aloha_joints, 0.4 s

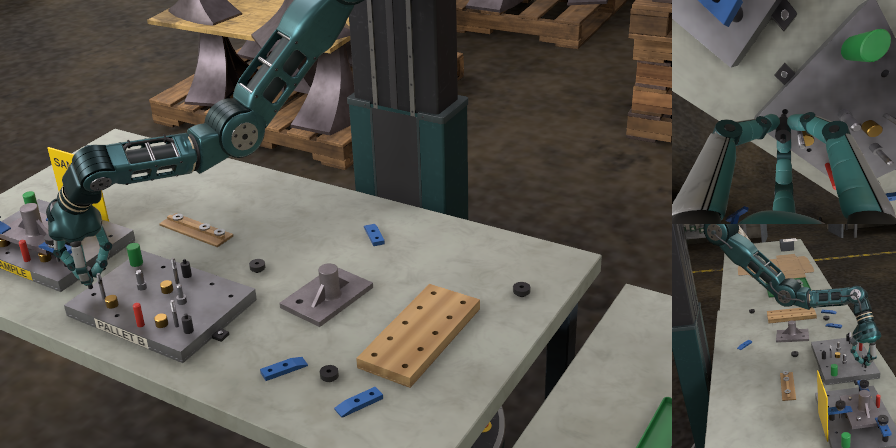R joints 26 40 58 -31 -73 -127, 559 -292 74, 0 0 -100, -24 97 0, 13, tips 0 -15 152, 12 7 152, -13 8 152. Torso joints 751. Base. Camera 1520 1020 1080, -68 -51 -52, -56 82 -8
[0.449, 0.706, 1.020, -0.547, -1.279, -2.222, 0.09, 0.000, -0.015, 0.152, 0.012, 0.007, 0.152, -0.013, 0.008, 0.152, 0.751, 0.000, 0.000, 0.000]

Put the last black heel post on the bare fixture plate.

[0.448, 0.705, 1.018, -0.548, -1.276, -2.219, 0.00, 0.000, -0.007, 0.148, 0.002, 0.002, 0.146, -0.001, 0.001, 0.145, 0.751, 0.000, 0.000, 0.000]
